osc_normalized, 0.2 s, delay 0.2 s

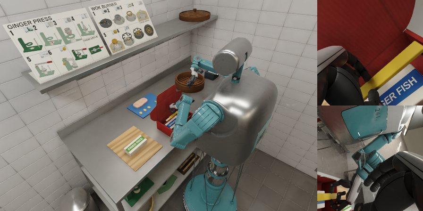R 435 -193 272, 14 66 -73, -71 58 39, 34, tips 15 22 125, 21 71 126, 4 71 125. L 413 -3 102, -1 1 -100, -100 -2 1, 8, tips 18 -30 106, 18 -63 108, 6 -45 63. Base. Camera -252 788 1027, 57 -54 -62, -72 -69 -6

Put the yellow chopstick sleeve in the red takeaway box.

[0.000, 0.000, 0.000, 0.000, 0.000, 0.000, 0.29, 0.000, 0.000, 0.000, 0.000, 0.000, 0.000, 0.000, 0.000, 0.000, 0.000, -0.002, -0.072, 0.000, 0.000, 0.000, 1.00, 0.000, 0.000, 0.000, 0.000, 0.000, 0.000, 0.000, 0.000, 0.000, 0.000, 0.000, 0.000]
